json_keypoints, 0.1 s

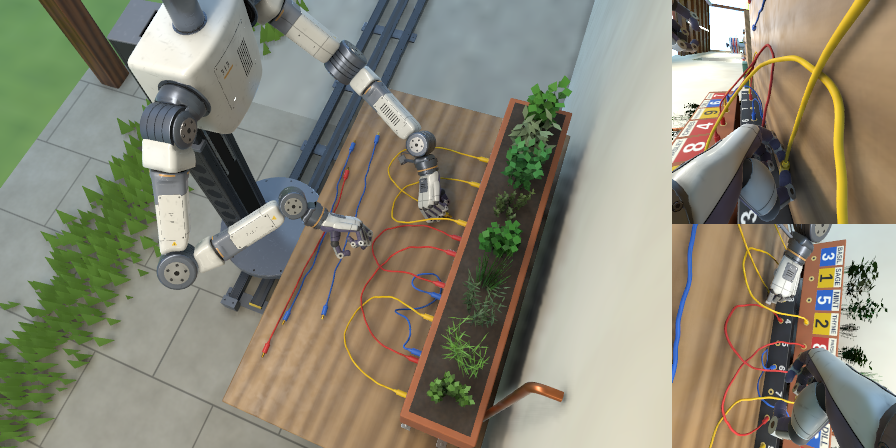R 504 -273 140, 49 -56 -67, 75 66 0, 16, tips 17 25 106, 17 69 108, 7 44 74, -10 40 66, -21 39 59. L 687 -35 5, 73 -14 -67, 19 98 0, 2, tips 17 -34 106, 21 -58 108, 6 -44 69, -10 -40 61, -21 -40 55. Base. Camera 746 -736 1422, -23 37 -90, 94 32 -10
{"right": {"points": [445.4, -206.1, 220.2, 490.5, -285.1, 139.8, 517.8, -261.1, 139.8], "thumb": [17.4, 24.8, 106.5], "index": [17.1, 68.6, 107.7], "middle": [6.6, 43.7, 74.1], "ring": [-9.8, 40.1, 66.1], "little": [-21.0, 39.2, 59.3]}, "left": {"points": [599.9, -18.0, 84.8, 689.5, -24.4, 4.6, 685.4, -45.8, 4.7], "thumb": [17.4, -33.8, 106.3], "index": [20.8, -57.6, 108.4], "middle": [6.4, -43.5, 68.5], "ring": [-9.7, -40.2, 60.8], "little": [-20.9, -39.9, 55.1]}, "base": [0.0, 0.0, 0.000]}

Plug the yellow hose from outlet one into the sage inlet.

{"right": {"points": [445.8, -205.9, 220.1, 490.8, -285.1, 139.7, 518.3, -260.9, 139.7], "thumb": [17.3, 24.7, 106.5], "middle": [6.6, 43.8, 73.9], "ring": [-9.9, 40.6, 65.6], "little": [-21.7, 39.0, 59.4]}, "left": {"points": [599.5, -17.2, 82.2, 688.8, -24.4, 1.8, 685.0, -44.0, 1.8], "thumb": [18.7, -45.1, 101.1], "index": [20.9, -45.9, 101.8], "middle": [6.4, -43.5, 66.5], "ring": [-9.7, -40.3, 58.6], "little": [-20.9, -39.9, 53.6]}}
